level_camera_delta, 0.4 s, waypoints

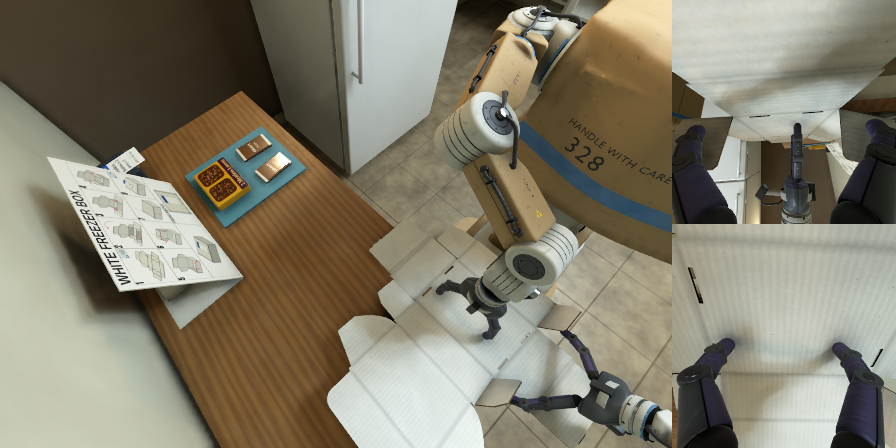R 235 737 135, -7 100 -6, 65 -1 -76, 116, tips 0 -66 145, 0 66 147. L 360 725 29, -49 70 52, -75 -4 -66, 126, tips 0 95 131, 0 -95 133. Base. Camera 1574, -7 89 45, 100 8 0

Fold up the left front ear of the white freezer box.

R501507501501500500497t500502500i500499501 L487484518501500499499t500497503i500503501 B500500500
